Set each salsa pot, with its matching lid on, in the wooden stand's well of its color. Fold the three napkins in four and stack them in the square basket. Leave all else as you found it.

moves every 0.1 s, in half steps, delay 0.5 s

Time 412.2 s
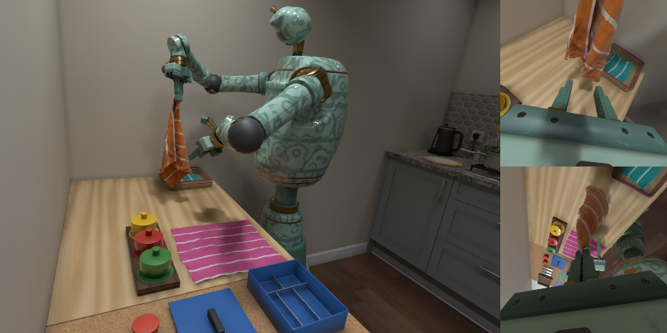C516 R433528547511594469544523587002e457510620 L453578531437564543556500583041e500534437

R500500498496490501500
R501500496495486503500 L503498496
R501498496495484505500 L503498494502500500500
R501500496493482505500 L503498492
R501500496493482505500e503520492 L503498492
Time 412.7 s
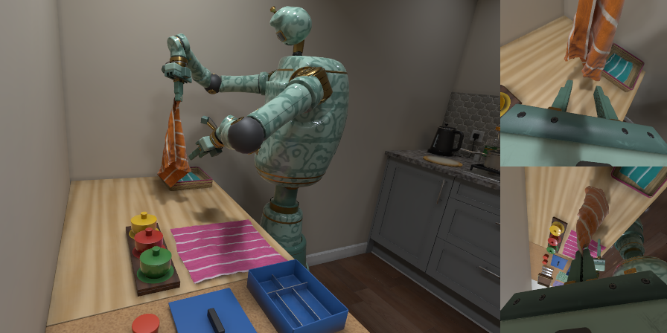C516 R433528547511594469544523587002e457510620 L453578531437564543556500583041e500534437

R500500498493482505500 L501498494500502502500
R500500498493482505500 L503498494
R501500496493482505500 L503498494
R503498496493482505500 L503498494
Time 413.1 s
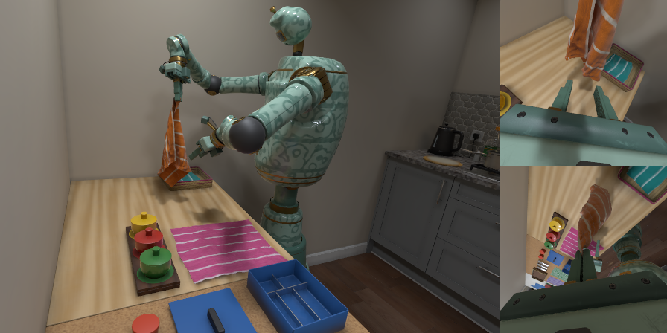C516 R433528546512593467533528590002e457512620 L453577530437564544556500583041e500534436

R503500496495482505500 L501498492
R501500496493482505500 L501498492
R501500496493482505500 L501496494502500500500
R501500496493482505500 L503496494
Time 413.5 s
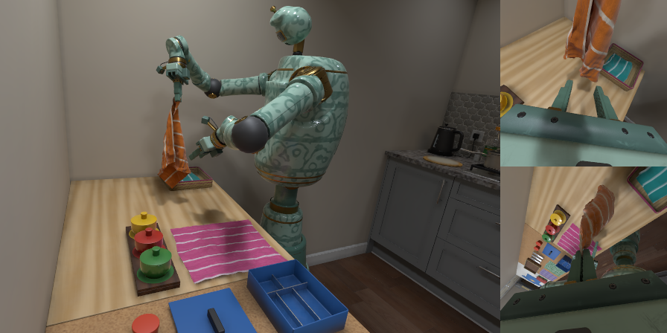C516 R433528545514592463519534592002e457515618 L454577528436563544557500582041e502533434

R503500496493482505500 L503498494
R503498496493482505500 L503498494500502502497
R501498496495482505500 L503498494
R500500498495482505500 L503498492
